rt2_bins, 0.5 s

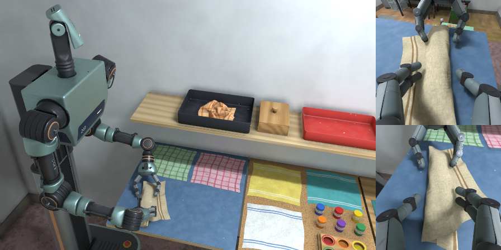R 344 -62 806, -13 75 -64, 98 21 5, 68, tips 0 -43 146, 12 41 147, -12 42 147. L 323 42 805, 19 -75 -63, -98 -21 -5, 67, tips 0 43 146, 12 -41 147, -12 -41 147. Base. Camera 754 -1015 1975, -18 80 -56, 97 23 2

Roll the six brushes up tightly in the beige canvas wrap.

0 128 128 128 128 128 128 140 128 132 128 128 125 128 128 125 128 128 128 128 128 128 128 144 128 123 128 128 131 128 128 131 128 128 128 128
